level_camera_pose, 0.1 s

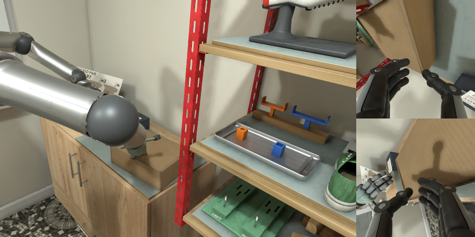R -139 585 903, -7 63 78, 35 74 -57, 11, tips 0 -15 145, 23 13 147, 0 13 147, -23 13 147. L -221 592 1102, 72 68 -9, -43 54 72, 26, tips 0 23 145, 23 -21 147, 0 -21 147, -23 -21 146. Base. Camera 755, 3 44 90, 100 -6 0
R465646476493563578535574443011t500500500i500500500m500500500r500500500 L445648526572568491457554572026t500500500i500500500m500500500r500500500 B500500500

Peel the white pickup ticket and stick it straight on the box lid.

R470645481491573568546563438011 L441649532579561499448568551026
